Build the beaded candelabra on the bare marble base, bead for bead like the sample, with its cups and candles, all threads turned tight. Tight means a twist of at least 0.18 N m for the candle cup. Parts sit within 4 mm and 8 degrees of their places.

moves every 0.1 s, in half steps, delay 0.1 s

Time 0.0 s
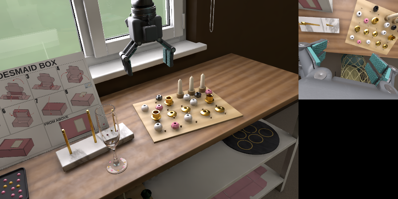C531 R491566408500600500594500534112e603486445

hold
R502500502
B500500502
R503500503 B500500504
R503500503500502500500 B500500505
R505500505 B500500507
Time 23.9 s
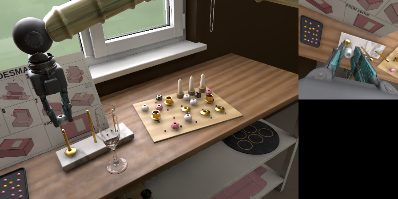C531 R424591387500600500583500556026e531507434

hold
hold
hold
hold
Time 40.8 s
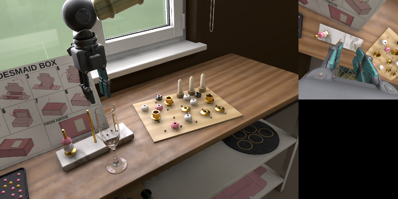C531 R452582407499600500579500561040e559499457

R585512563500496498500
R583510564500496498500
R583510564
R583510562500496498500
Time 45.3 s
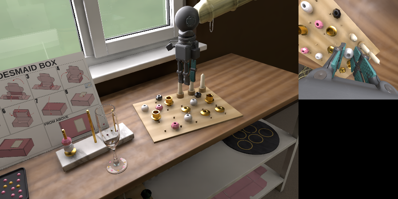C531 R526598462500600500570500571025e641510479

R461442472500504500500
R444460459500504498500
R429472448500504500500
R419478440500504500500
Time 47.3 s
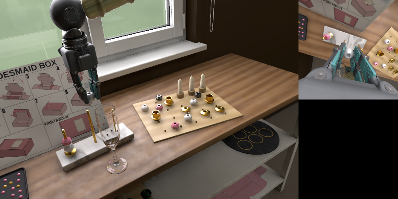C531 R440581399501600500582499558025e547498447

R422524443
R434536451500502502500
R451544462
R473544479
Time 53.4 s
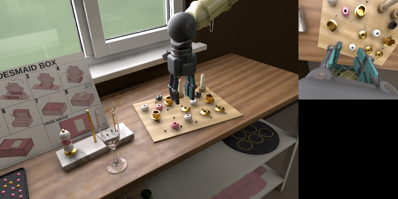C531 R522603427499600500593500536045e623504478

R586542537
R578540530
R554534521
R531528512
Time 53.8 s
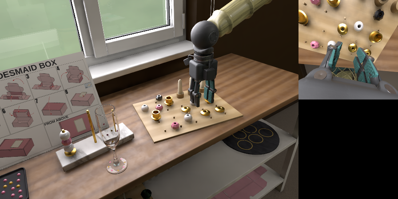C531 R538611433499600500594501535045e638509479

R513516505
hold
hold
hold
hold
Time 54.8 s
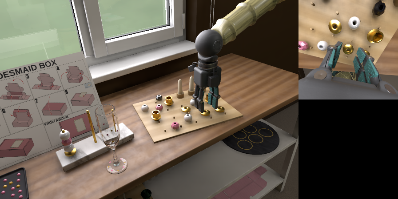C531 R540620434500600500594500535045e640515480

R500518498
R502506498
hold
R500500500500500500475
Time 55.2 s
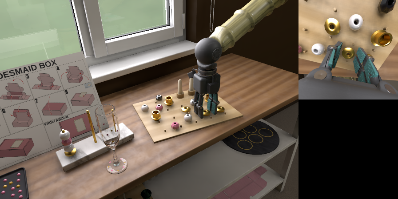C531 R540624434500600500594500535045e639516480

hold
hold
hold
hold
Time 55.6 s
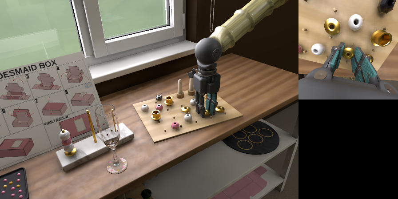C531 R540624435500600500594500535031e639516480

hold
R495478497
R484456493
R457446483500496500500
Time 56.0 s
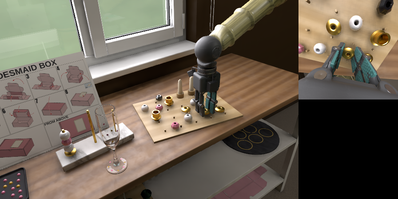C531 R539621434500600500594500535031e639515480

R431446474500492500500e432472498
R411452468500486500500e405472494
R403456466500480500500e398472491
R402456462500478500500e395474486
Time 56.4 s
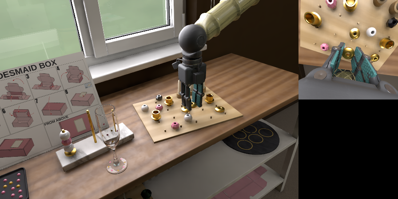C531 R524610429500600500591500542031e626508479

R402456462500480500500
R402458464500480502500
R402460464500478502500
R402460462500478502500
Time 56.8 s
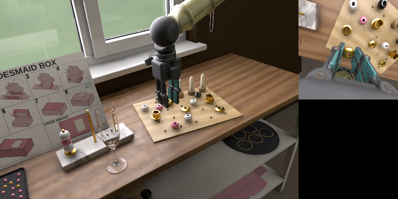C531 R500599420500600500581499558031e598501474

R402460462500478502500
R400464464500478500500
R400464462498478500500e412496464
R400468462498478502500e416502463
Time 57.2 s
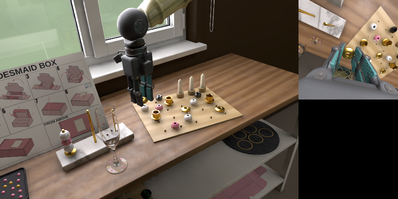C531 R478591412501600500570499571031e578498467

R400470462500480502500e415504459
R398474463500480502500
R400478462500480502500
R404484464500486502500
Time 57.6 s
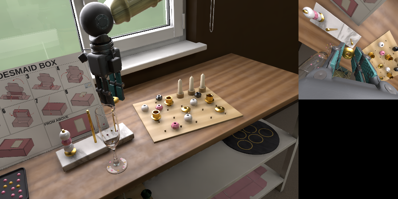C531 R458585405501600500560500580031e564499460

R418492471502492502500
R442506480
R469518488
R489516496
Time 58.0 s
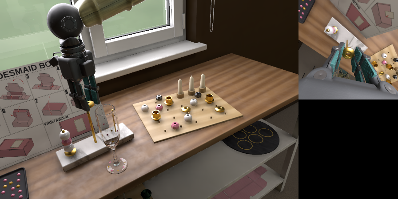C531 R442585399501600500555499583031e548501449

hold
hold
hold
hold
hold
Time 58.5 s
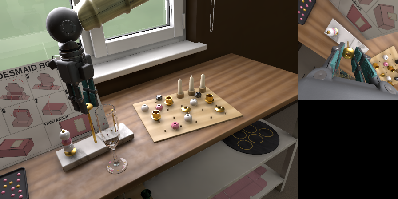C531 R442587399500600501555500583031e547502449

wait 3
R500502498
R500506498
R500510498
R500512500
R500510500
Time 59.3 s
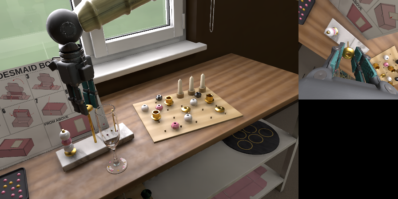C531 R442588398500600501556500583031e547503449

hold
hold
R502504500
R502528500
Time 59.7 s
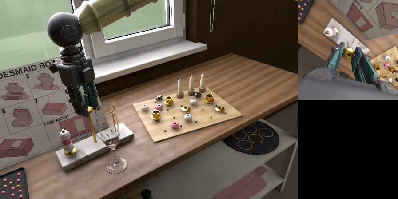C531 R442589398500600501556500583031e547504449

R500552500
R500570500
R500572500
R500556500
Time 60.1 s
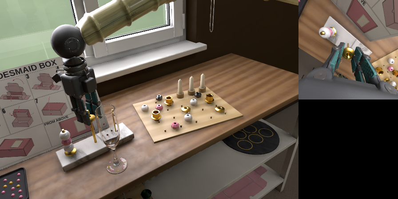C531 R442601399500600500556499583031e544511449

R502538498500500500514
R502520500
R500506500
hold
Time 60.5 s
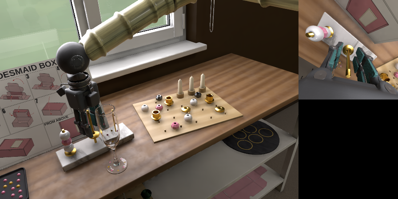C531 R442608399500600500556500583045e544514449

hold
hold
R500476500
R500450500
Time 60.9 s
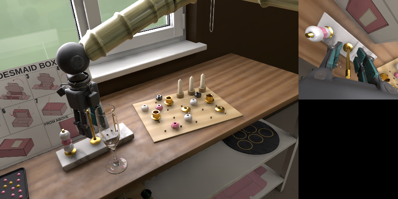C531 R442608399500600500556500583045e544514449

R500424500
R502410500
R503408503
R511422512
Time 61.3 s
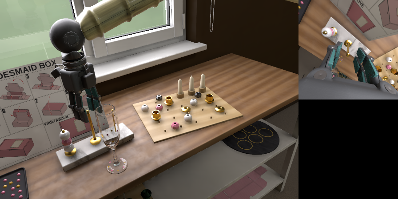C531 R442589399500600500556500583045e547503449

R523450530
R536482545500500500495
R548512561
R558528571
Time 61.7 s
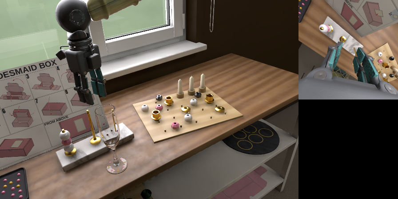C531 R450583408500600501556500583040e557500455

R562536577
R564538578
R564538578
R562536579
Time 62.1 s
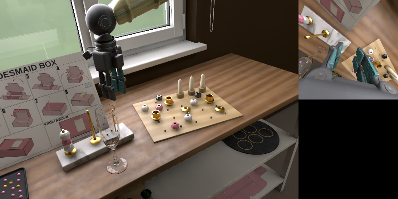C531 R462590423500600500556500583040e568502463

R564538578
R564538578
R564538576
R562536577
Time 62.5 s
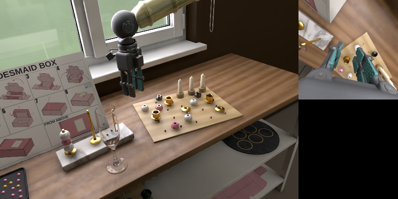C531 R476599440500600500556500583040e584506471

R562536577
R564538576e573526523
R559536573
R553536566
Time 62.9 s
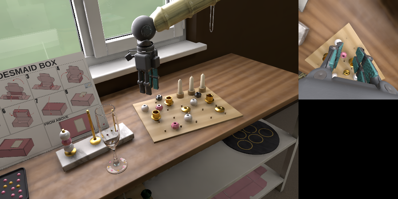C531 R491608459500600500556500583040e604513478

R536532545
R522528526
R508514510
hold
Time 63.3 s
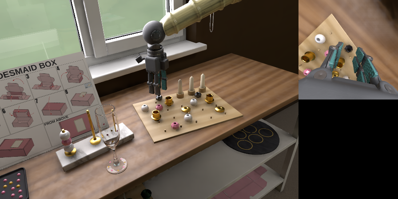C531 R497614467500600500556500583040e609516479

R500498498500500500500
R500498498
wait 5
R498498498
hold
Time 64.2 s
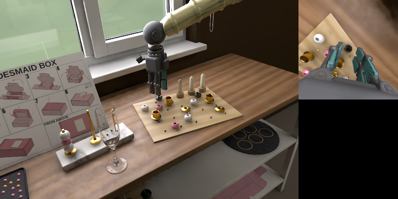C531 R497614466500600500556500583040e609515479

hold
hold
R500520498500496500500
R502538498500492500500
R500538498
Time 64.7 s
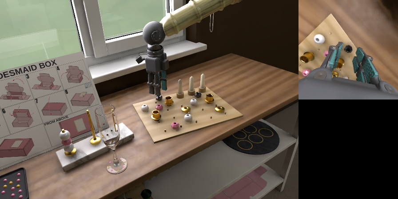C531 R497615466500600500555500584040e608516479

R500528500
R502514500
R500504498
hold
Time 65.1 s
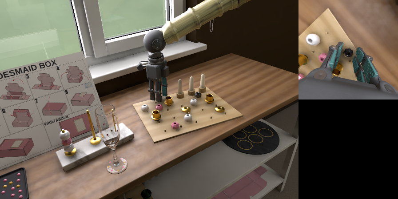C531 R497622466500600500553500585040e607519479

R500500500500500500474
hold
hold
R500498498
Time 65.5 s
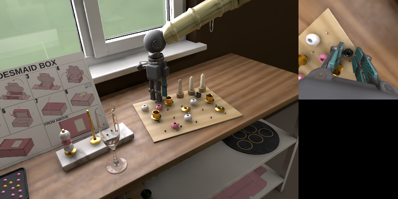C531 R497622466500600500553500585026e607519479

hold
hold
hold
R495478495
R489456486
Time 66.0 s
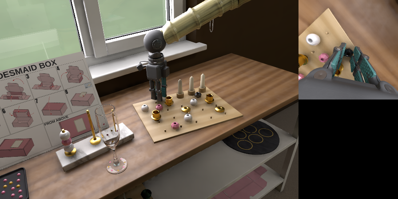C531 R497622466500600500553500585025e607519479

R472444465
R455446442e457480489
R441450427
R436454420500502500500
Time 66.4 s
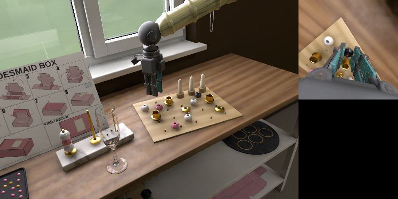C531 R489610457500600500553500585025e599513477

R435454418
R436456420500502500500
R436456420
R434456420
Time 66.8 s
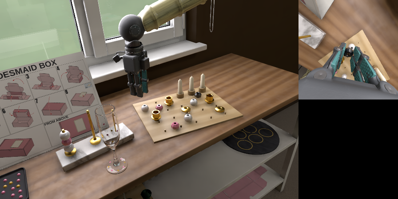C531 R475600440500600500554500584025e583507471

R434456420
R436456420500502500500
R436456420
R435454418
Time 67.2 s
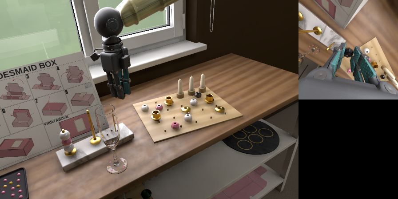C531 R461590422500600500555499584025e567502462

R436456420498502502500
R438460423
R447476434
R456494446500500500500
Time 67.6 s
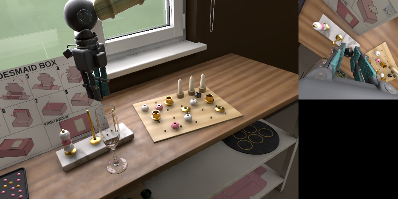C531 R448582407500600500555500583025e556499454

R472514465
R486526483
R497520495
hold
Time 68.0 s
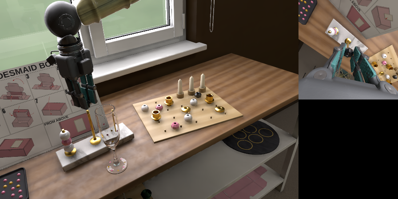C531 R441585398500600500555500583025e547501448

hold
hold
hold
hold
hold
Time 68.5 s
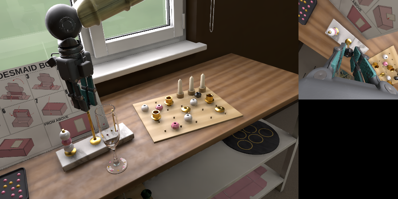C531 R442585398500600500555500583025e547501448

hold
hold
R500500502
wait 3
R502500498
R501500496
R502502498
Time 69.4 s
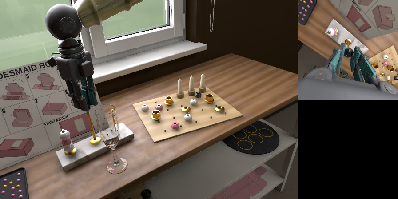C531 R442585399500600500555500583025e547501449

R502506498
R502510500
R500510500
hold
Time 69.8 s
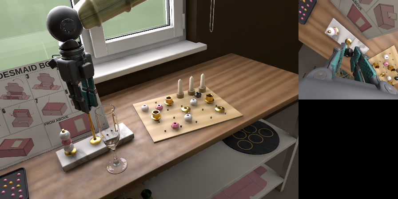C531 R442586398500600500555500583025e547501449

hold
hold
R502530498
R502562498
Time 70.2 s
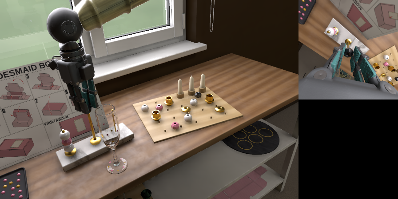C531 R442587398500600500555500583025e547502449

R500582500
R502582500
R502566498
R502546500502500500515
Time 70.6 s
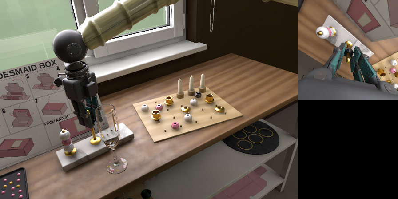C531 R442604398500600500555500583025e544511449

R502524500
hold
R500498500
hold
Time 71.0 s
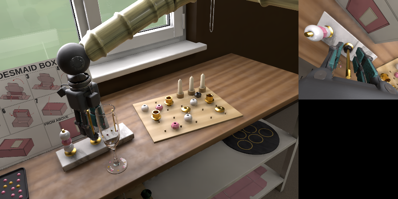C531 R442609398500600500555499583040e544513448

hold
R500476500
R500450500
R500428498500504500500
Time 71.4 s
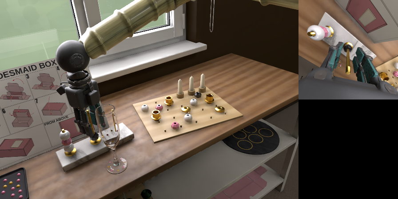C531 R442603399500600501555500583040e545510449

R502420498500510500500
R502416502500520500500
R509422504500530500500
R524444515500532500500
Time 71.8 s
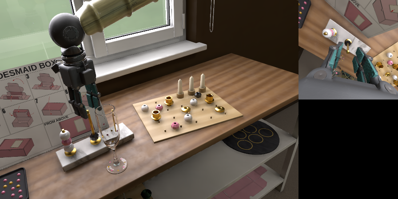C531 R443586399500600501567500574040e548500449

R540468526500530500500
R555494535498532500500
R564510539498536500500e558498541
R568520540500536498500
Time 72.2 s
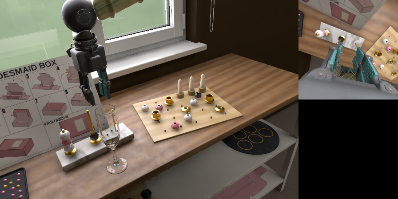C531 R454583406499600500584501555040e559496456

R566524539500536498500
R566524539500536498500
R566522539500536500500
R568524540500536500500
